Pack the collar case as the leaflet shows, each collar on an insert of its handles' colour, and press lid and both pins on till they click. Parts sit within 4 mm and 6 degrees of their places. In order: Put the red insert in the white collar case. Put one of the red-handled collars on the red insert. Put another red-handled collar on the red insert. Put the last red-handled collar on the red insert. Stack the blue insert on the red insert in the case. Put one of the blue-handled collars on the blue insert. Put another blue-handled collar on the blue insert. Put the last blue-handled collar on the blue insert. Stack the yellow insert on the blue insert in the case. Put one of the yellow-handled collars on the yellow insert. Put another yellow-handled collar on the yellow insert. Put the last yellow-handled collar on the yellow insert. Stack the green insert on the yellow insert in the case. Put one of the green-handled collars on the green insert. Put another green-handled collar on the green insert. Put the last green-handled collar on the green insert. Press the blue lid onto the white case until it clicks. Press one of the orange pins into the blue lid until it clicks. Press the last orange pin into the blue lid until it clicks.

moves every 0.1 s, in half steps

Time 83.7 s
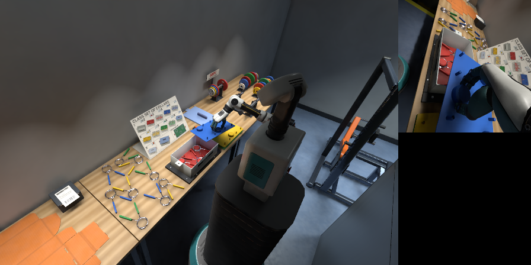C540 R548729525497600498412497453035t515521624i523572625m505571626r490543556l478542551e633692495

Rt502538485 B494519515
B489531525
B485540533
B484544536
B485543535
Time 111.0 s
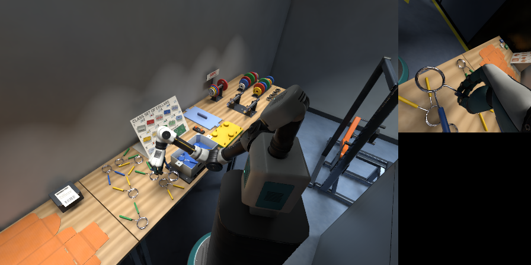C540 R464735436499600497474497404004t514536624i524554626m506554625r490542556l478542551e537713439

R574498607
R574498607
R573496605
R573496608
R573496608
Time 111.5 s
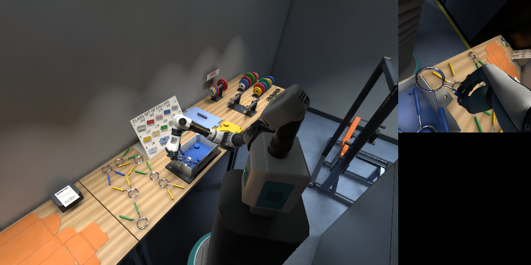C540 R482735464499600497474497404004t514536624i524554626m506554625r490542556l478542551e559706470

R575496608
R575496608
R569496603
R556496583
R540496558
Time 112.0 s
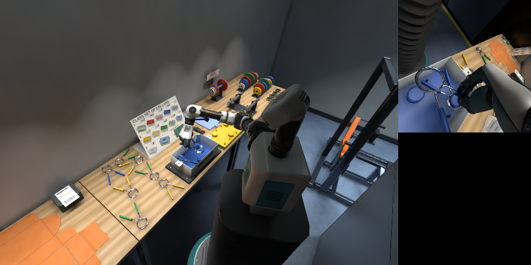C540 R499735489499600496474496404004t514536624i524554626m506554625r490542556l478542551e577685491

R521496529
hold
hold
R501496497502500499500
hold
